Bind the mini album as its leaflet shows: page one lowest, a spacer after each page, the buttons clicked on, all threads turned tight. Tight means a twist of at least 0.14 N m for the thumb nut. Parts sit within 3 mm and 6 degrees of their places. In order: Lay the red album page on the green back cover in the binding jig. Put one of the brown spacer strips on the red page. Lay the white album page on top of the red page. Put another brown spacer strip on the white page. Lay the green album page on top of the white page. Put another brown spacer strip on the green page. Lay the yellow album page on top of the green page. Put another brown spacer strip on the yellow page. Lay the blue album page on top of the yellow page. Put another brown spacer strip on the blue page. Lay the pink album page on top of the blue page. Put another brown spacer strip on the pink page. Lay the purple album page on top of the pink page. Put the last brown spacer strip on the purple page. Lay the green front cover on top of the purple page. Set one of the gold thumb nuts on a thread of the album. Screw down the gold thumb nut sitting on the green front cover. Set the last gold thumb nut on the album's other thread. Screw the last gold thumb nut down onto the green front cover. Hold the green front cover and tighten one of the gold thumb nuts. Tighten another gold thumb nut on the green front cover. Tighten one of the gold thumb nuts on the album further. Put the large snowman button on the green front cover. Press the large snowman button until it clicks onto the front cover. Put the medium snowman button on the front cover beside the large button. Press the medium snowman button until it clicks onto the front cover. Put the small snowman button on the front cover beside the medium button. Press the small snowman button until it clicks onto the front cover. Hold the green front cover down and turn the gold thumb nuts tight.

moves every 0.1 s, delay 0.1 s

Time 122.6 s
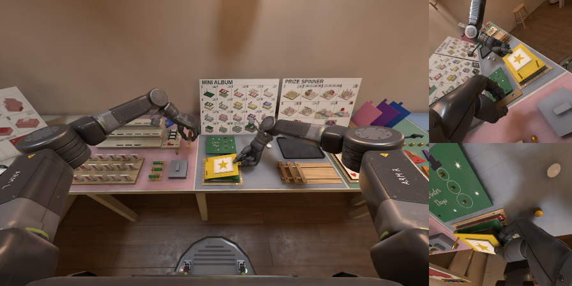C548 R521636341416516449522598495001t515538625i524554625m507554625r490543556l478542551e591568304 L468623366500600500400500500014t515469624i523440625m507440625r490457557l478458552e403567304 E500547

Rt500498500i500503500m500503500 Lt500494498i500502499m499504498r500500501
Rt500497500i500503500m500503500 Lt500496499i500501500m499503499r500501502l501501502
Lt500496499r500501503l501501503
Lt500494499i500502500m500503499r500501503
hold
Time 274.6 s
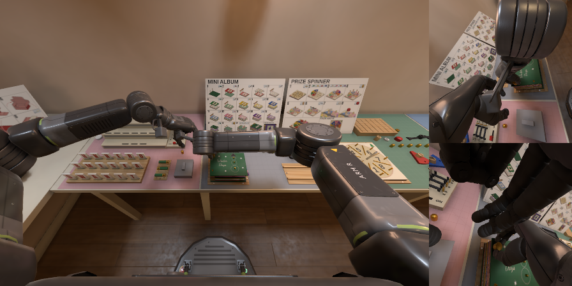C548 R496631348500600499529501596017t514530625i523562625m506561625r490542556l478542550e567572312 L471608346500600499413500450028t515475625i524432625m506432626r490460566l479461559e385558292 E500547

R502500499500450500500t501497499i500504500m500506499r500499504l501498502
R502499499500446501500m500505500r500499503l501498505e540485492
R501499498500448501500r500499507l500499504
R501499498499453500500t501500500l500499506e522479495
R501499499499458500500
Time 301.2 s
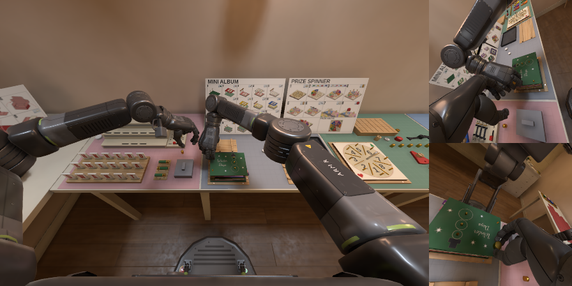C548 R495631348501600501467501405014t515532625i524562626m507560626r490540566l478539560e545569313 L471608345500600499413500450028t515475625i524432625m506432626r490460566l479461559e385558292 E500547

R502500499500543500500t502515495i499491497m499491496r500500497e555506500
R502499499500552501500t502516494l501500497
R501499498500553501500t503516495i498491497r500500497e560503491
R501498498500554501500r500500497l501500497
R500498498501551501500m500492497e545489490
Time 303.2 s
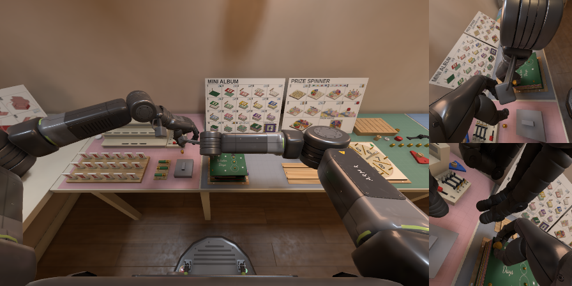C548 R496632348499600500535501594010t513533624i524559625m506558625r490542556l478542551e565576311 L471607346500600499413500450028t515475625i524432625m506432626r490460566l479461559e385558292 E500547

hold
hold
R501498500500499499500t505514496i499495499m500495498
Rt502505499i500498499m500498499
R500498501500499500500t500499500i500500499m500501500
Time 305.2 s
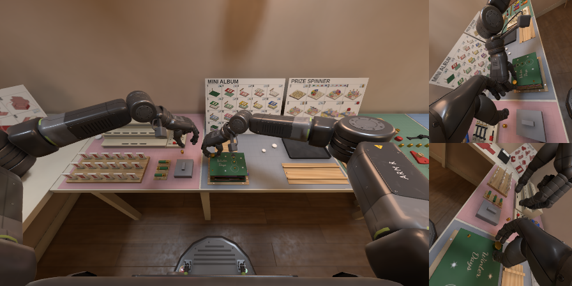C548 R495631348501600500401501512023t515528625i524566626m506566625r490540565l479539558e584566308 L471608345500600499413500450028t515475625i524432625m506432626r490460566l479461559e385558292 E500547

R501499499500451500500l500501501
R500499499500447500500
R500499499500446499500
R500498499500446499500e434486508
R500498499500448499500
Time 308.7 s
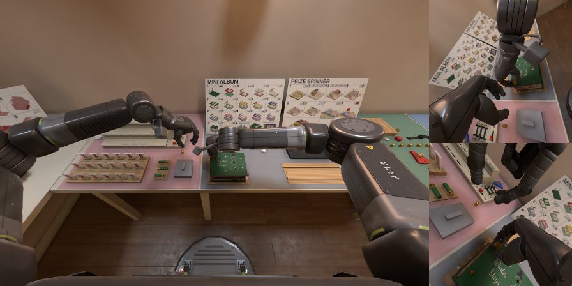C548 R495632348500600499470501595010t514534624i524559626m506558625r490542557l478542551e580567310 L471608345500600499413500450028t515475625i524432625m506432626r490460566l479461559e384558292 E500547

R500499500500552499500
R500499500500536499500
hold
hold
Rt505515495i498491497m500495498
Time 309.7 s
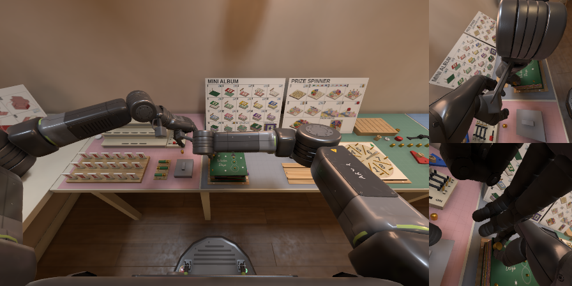C548 R496631348499600500537500593014t513531624i524559626m505559625r490542556l478542551e564572312 L471607345500600499413500450028t515475625i524432625m506432626r490460566l479461559e385558292 E500547

R502499499499448500500t501497500i500505500m500505500r500500501
R502499498500447500500t501496500i500506500m500505500r500498503l500500503e539485491
R502499498500451501500r500498506l501498505
R501499498499454501500t501499500r500499504l500499503e520477496
R501499499499459501500t501501500m501501501r500500503l501497504
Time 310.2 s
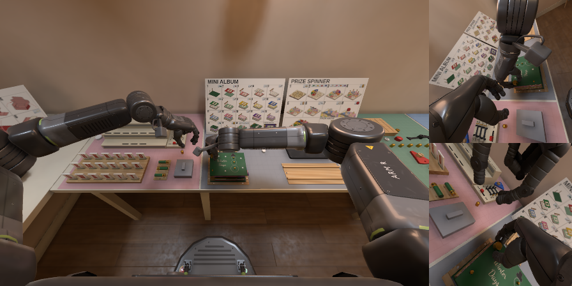C548 R495632348501600499451501587024t514526624i524565626m505565625r490541559l478541554e583565309 L471608345500600499413500450028t515475625i524432625m506432626r490460566l479461559e384558292 E500547

R501498500500465501500r500500502
R501498500500469501500l501499504
R501498500500470500500r500500502l500500502
R500499500500469500500r500500502
R500499500500469501500r500500502e496529498
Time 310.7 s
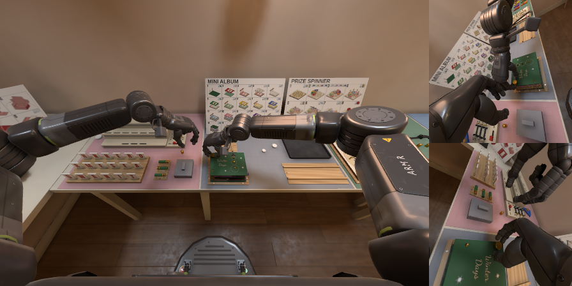C548 R496631348502600500406502533024t515527624i524566626m506566626r490540564l479539559e584560309 L471607345500600499413500450028t515475625i524432625m506432626r490460566l479461559e385558292 E500547

R500499499500468501500r500500502e491537498
R501499498500464500500
R501499499500456500500
R500499499500450500500
R499499499500447500500
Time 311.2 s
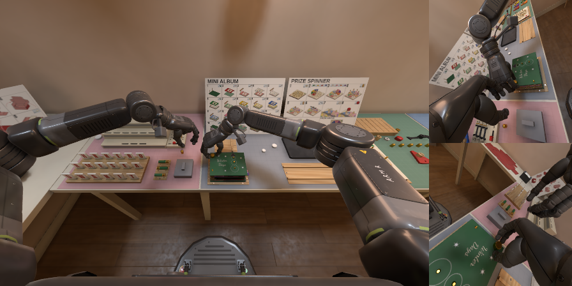C548 R496631348501600500407501464024t515527624i524566626m506566626r490540566l479539559e571572311 L471607345500600499413500450028t515475625i524432625m506432626r490460566l479461559e384558292 E500547

R500499499500446499500
R501499499501446499500e431490506
R501498499500455499500
R501497499500478499500
R502498499501494499500
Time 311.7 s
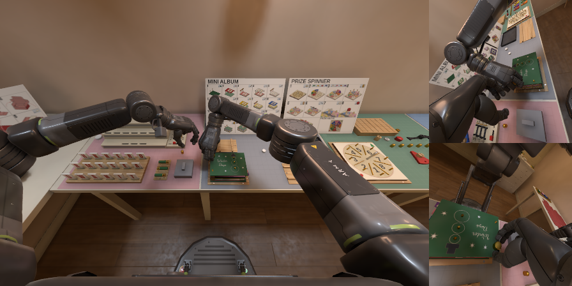C548 R495631348499600500466500406024t515527624i524566626m506566626r490540566l479539559e546570313 L471608345500600499413500450028t515475625i524432625m506432626r490460566l479461559e385558292 E500547

hold
hold
hold
Rt500503500i500496500m500497500
R500500499t500505500i500493500m500494500
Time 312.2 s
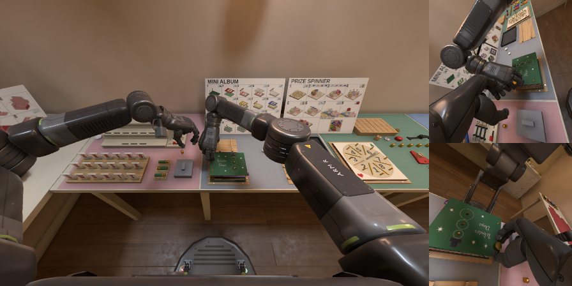C548 R496631348500600500471500404024t515527624i524566626m506566626r490540566l479539559e544569313 L471608345500600499413500450028t515475625i524432625m506432626r490460566l479461559e385558292 E500547

R501500499500502500500t500505500m500494500
Rt500505500i500493499m500494499
R502499499500502500500t500502500i500498499m500494499
R501499499500505500500t501503499i499496499m500497499
R501499499501523500500t501510497i498494498m499495498r500500498l500501499
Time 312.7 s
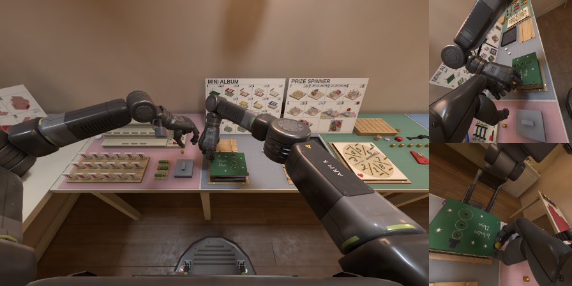C548 R496631348501600500468500405013t515532625i524560626m507560626r490540566l479539559e544570313 L471608345500600499413500450028t515475625i524432625m506432626r490460566l479461559e385558292 E500547

R502499500501543500500t502517494i498490497m499493496r500500497l501500497e556505500
R502499499500552501500t502518494m499493496l501501497
R502499499500554501500i498489496m500492496r500500497e561503491
R501498499500554501500r500500497l501500498
R500498499500551501500l500500498e544490490
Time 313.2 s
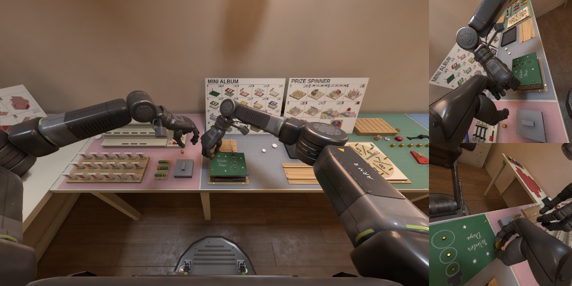C548 R495632348502600500409502459010t514534624i524559626m506558625r491540562l479540556e575571310 L471608345500600499413500450028t515475625i524432625m506432626r490460566l479461559e384558292 E500547

R501498499501545501500m500493497r499500497l500500498
R501498499501537501500e521479496
R500499499500534501500t504516495r500501497l500501498
R500499499500532500500e507488499
R500499498500532500500e505501498
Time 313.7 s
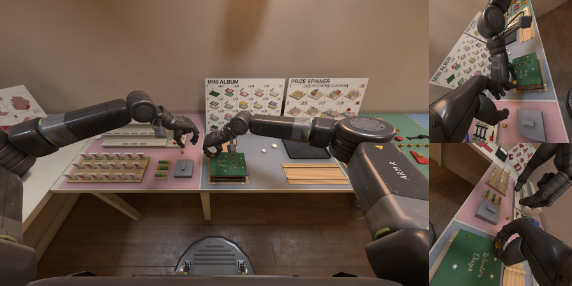C548 R496632348501600499404501528010t514533624i524559625m507558625r490540559l479540553e585563308 L471608345500600499413500450028t515475625i524432625m506432626r490460566l479461559e384558292 E500547

R500499498500533501500r499501498l500501499
R500499499500535501500
R500499499500539500500
R500499499500544500500t504517494r500502499l500501499
R500499499501548500500
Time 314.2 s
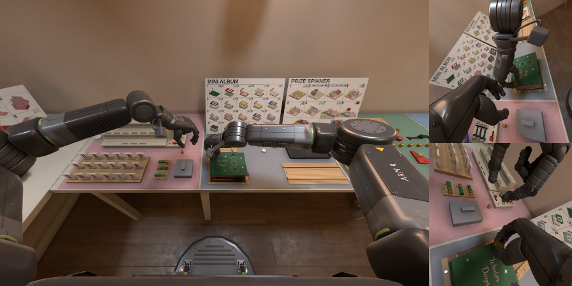C548 R496632348500600499447501584010t514533624i524559625m507558625r490542556l478541551e583568308 L471607345500600499413500450028t515475625i524432625m506432626r490460566l479461559e384558292 E500547

R499499500501552499500e463514509
R499499500500554499500
R500499500500553499500e454513507
R500498499500535499500
R500498499500514499500
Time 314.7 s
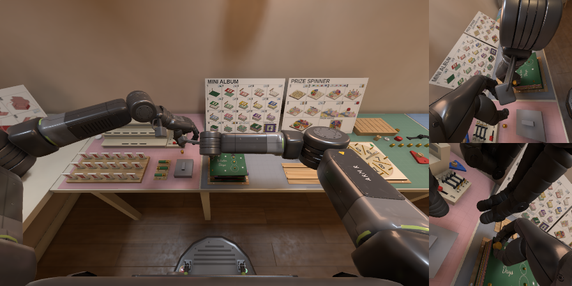C548 R496632348499600499535501594010t514533624i524558625m506558625r490543556l478542551e565575312 L471607345500600499413500450028t515475625i524432625m506432626r490460566l479461559e385558292 E500547

hold
hold
R500499500500499500500t504514496i498493498m499495498
R500499500500498500500t501505498i499497499m500498499
Rt500499500i500501500m500501500
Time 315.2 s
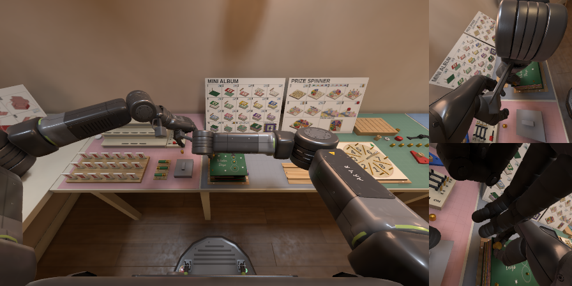C548 R496632348499600500540501592010t514533624i524558625m506558625r490543556l478542551e564576311 L471607345500600499413500450028t515475625i524432625m506432626r490460566l479461559e385558292 E500547

R500499500500495499500t500499500i500501500
R500499500499476499500t500499500i500502500m500502500
R501499499499457500500t501499500i500503500m500502500e536487496
R502499498500448500500t501496500i500506500m500506500r500499501l500500501
R502499498500447500500t501496500m500506500r500498504l500498504
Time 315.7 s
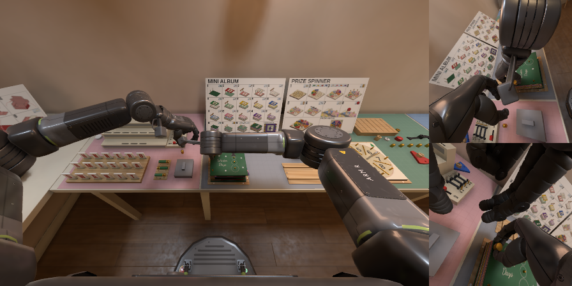C548 R495632348500600499506501600016t514529624i524561625m506560625r490543556l478542551e572573311 L471607345500600499413500450028t515475625i524432625m506432626r490460566l479461559e385558292 E500547

R502499498499449500500t501497500l501497504e531483493
R501499499499453500500t501501500i500502500r500498506l500499503e520474497
R501499500500458501500r500500504l501498503
R501498500500464501500r500500504l501498503
R501499500499467501500r500500502l501499503
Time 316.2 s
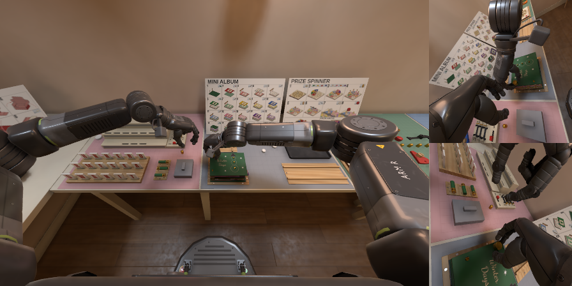C548 R495632348501600499426501567024t515527624i524566625m506566625r490541562l478540555e586563308 L471608345500600499413500450028t515475625i524432625m506432626r490460566l479461559e384558292 E500547

R501498500499468500500r500500502
R500498500500468500500r500500502
R500499499500468501500l500500501e491526500
R500499499500466501500l500500501
R501499498500460500500
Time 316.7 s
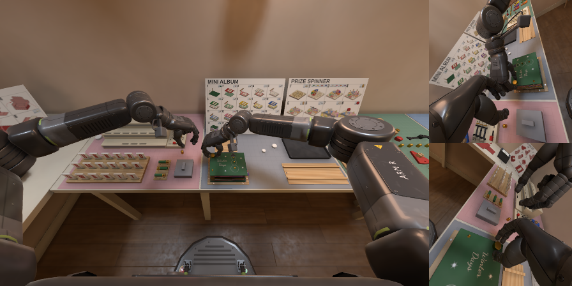C548 R495631348501600499401501513024t515528624i524566625m506566625r490541565l479539558e584566308 L471608345500600499413500450028t515475625i524432625m506432626r490460566l479461559e385558292 E500547

R501499499500453500500
R500500499500448500500
R500499499500446500500e441497511
R500498499500446500500
R500498500501448499500
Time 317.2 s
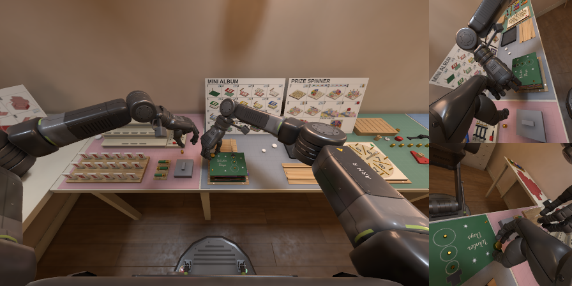C548 R496631348500600500434500425024t515528624i524566625m506566625r490541566l479539559e556571313 L471607345500600499413500450028t515475625i524432625m506432626r490460566l479461559e385558292 E500547

R501498499501464499500
R502498498500485499500
hold
hold
R501499500501500499500
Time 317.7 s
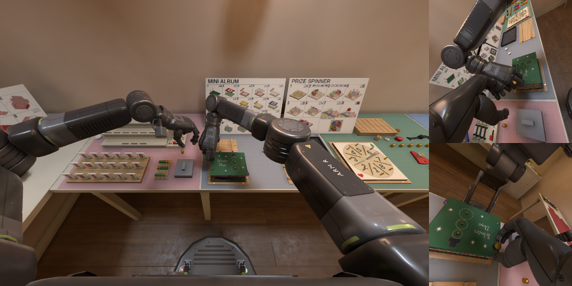C548 R496631348500600500471500404024t515528624i524566625m506566625r490541566l479539559e544569313 L471607345500600499413500450028t515475625i524432625m506432626r490460566l479461559e385558292 E500547

hold
Rt500504500i500495500m500496500
R501499499500501500500t500505500m500495500
R501499499500502500500i500495500m500495500
Rt500504500i500494500m500495500
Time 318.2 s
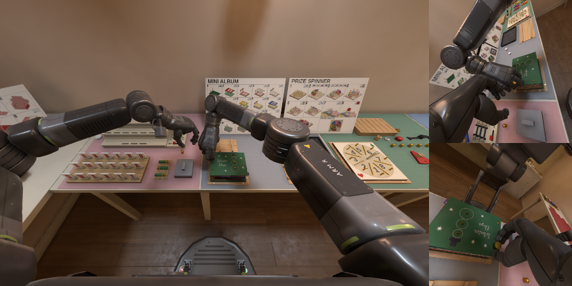C548 R496631348500600500471500404018t515530624i524563626m506563625r490541566l479539559e543569313 L471607345500600499413500450028t515475625i524432625m506432626r490460566l479461559e385558292 E500547

R501499499500501500500t500504500i500499500m500495500
R501499499500502500500t500501500i500498500m500499500
R501499499501510500500t501506498i499496498m500498498
R502500499501530500500t501512496i498492497m500495497r500500497l501501498e540502502
R502500499500546500500
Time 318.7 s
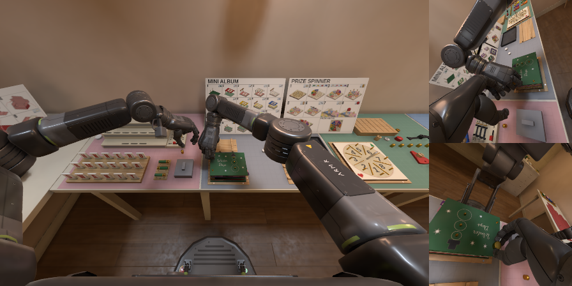C548 R496631348501600501463501407013t515532625i524561626m506560625r490541566l479539559e546570313 L471607345500600499413500450028t515475625i524432625m506432626r490460566l479461559e385558292 E500547

R502499499500553501500t502513496i498492498r500500497l501501497
R501499499501554501500t503514495i499491497m499494498r500500497e561503490
R501499499501553501500t503516495i498490497l500500498
R500499499500549501500r500500497l500500498e541486491
R500499499500542501500r500500497l500500498
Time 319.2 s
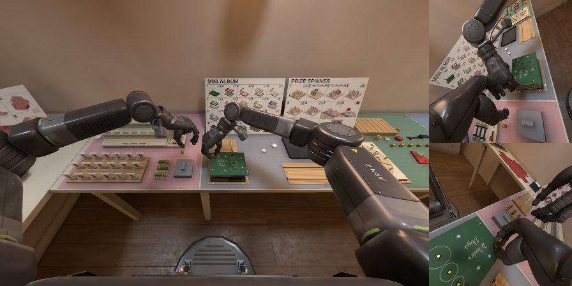C548 R495631348502600500401502484010t514534624i524560626m506558625r490541561l479540555e580568309 L471607345500600499413500450028t515475625i524432625m506432626r490460566l479461559e384558292 E500547

R500499499500536501500l500501498e517479497
R500499499500533501500r500501497l500501498
R500500499500532500500e507492498
R500500499500532500500t503514495i499492497m501497498l500501498
R500500499500533500500t504515495m500496498r499501499
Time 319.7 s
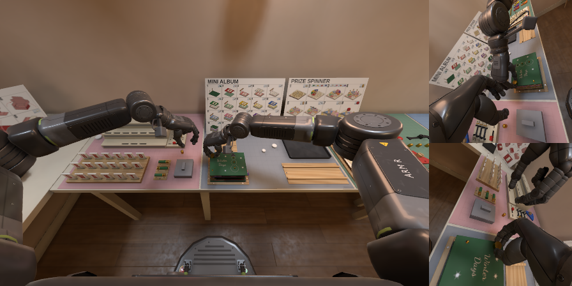C548 R496631348501600499412501547010t514534624i524560625m505558625r490542557l479541552e586562308 L471607345500600499413500450028t515475625i524432625m506432626r490460566l479461559e384558292 E500547

R500500499500536500500t504516494i498491497m500495498l500501499
R500499499501541500500r500501499
R500499500501546500500r500501499
R499500500500550500500
R500500500500553500500
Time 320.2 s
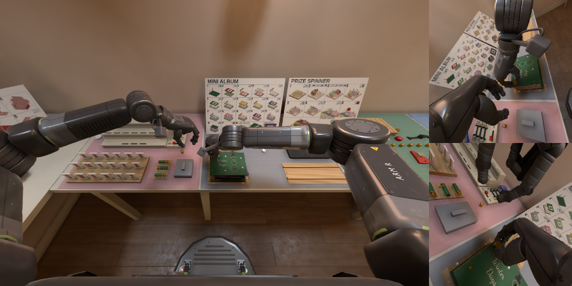C548 R496631348500600499459501591011t513534624i524560625m506558625r490543556l478542551e582567309 L471607345500600499413500450028t515475625i524432625m506432626r490460566l479461559e384558292 E500547

R500499500500554499500e455514508
R500499500500548499500
R500499500500528499500
Rt507517495
hold
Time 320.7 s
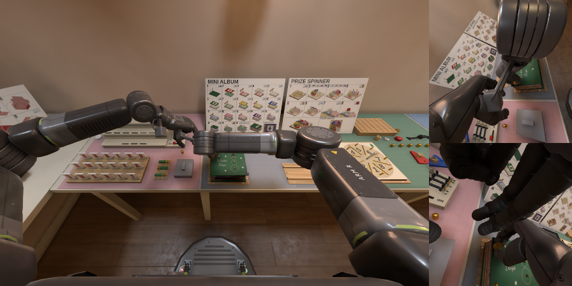C548 R496632348499600500540501592011t512533624i523558625m506558625r490543556l478542551e564575312 L471608346500600499413500450028t515475625i524432625m506432626r490460566l479461559e385558292 E500547

hold
Rt504512497i499495499m500497499 L496499498
R500499500500499499500t501503500i500499500m500499500 L492499497501500500500
R500499500500498499500t499500500i500501500m500501500 L493498497
Rt500499500i500502500m500502500
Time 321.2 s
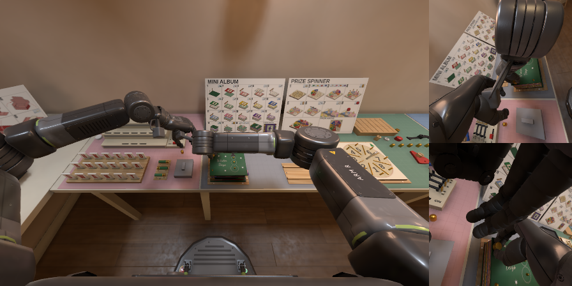C548 R495631348499600500540500592012t512532624i523559626m506558625r490543556l478542551e564575312 L469608345500600500413500450028t515475625i524432625m506432626r490460566l479461559e383558291 E500547

R501495499499499500500t500499500i500502500m500503500
R501489499499499500500t501498499i500503500m500503500
R501482499500501500500t502494499i500508500m500507500r500499502l500499501
R505479498500503500500t502494500i500508500m500508500r500497503l500500503 L501499499
R523483498500504500500t502496500r500498506l500499504e518489500
